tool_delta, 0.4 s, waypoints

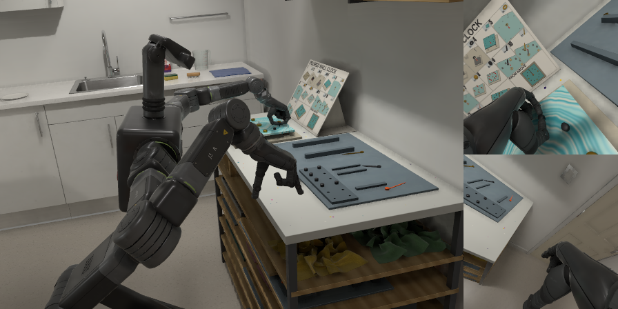R 77 459 940, 0 100 0, 100 0 9, 65, tips 15 -9 124, 15 99 126, 7 44 74, -10 40 66, -21 39 60. L 173 605 1909, 1 100 0, -97 1 -22, 2, tips 18 -34 106, 20 -57 108, 7 -45 63, -10 -43 55, -22 -42 50. Base. Camera 645, -3 36 93, 100 7 0

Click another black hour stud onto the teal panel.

R500500500500500500499t500500500i500504499m500500499r500500499l500500500 L500500504500500500498t501494498i501507496m500500500r500500500l500500500 B500500500
